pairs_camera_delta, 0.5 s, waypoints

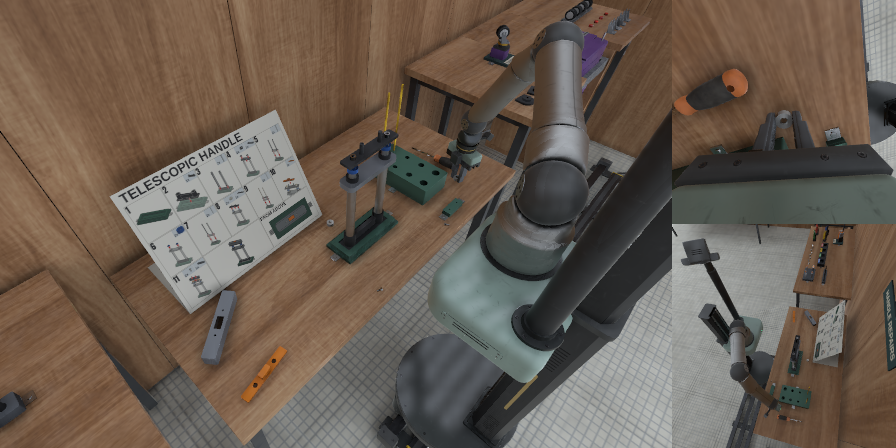R 423 -166 1394, 0 67 74, 51 64 -57, 22. Base. Camera 1633, 0 -67 -74

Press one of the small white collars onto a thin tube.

position x=-39 y=-96 z=-52 rotation rx=-0.2 ry=+0.0 rz=+0.0 grip=-10 | base forward=+0 left=+0 turn_left=+0.0
